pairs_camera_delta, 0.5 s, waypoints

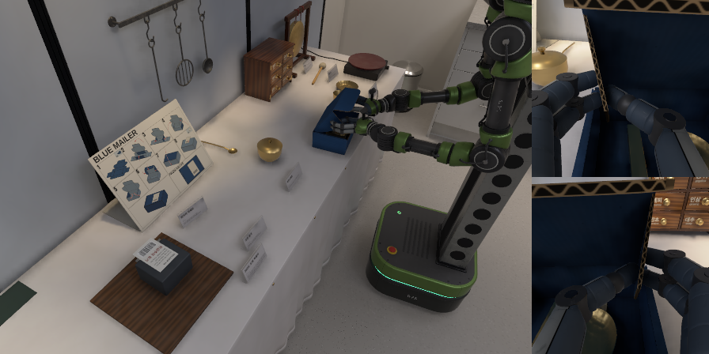R 352 -323 1663, -92 -16 35, 36 -66 66, 0, tips 0 10 139, 12 28 145, -12 25 145. L 292 -231 1562, -90 -20 39, 43 -57 70, 0, tips 0 -9 140, 12 -27 146, -12 -24 146. Base. Camera 1006, 1 -74 -67

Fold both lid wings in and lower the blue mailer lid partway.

R: position x=+12 y=+18 z=+17 rotation rx=+5.5 ry=-6.1 rz=+2.0 thumb thumb_x=+0 thumb_y=+14 thumb_z=-10 index index_x=+0 index_y=-26 index_z=-7 middle middle_x=+0 middle_y=-8 middle_z=-1 | L: position x=+8 y=+24 z=+9 rotation rx=-0.1 ry=-3.1 rz=+7.5 thumb thumb_x=+0 thumb_y=-15 thumb_z=-12 index index_x=+0 index_y=+25 index_z=-8 middle middle_x=+0 middle_y=+10 middle_z=-3 | base forward=+0 left=+0 turn_left=+0.0
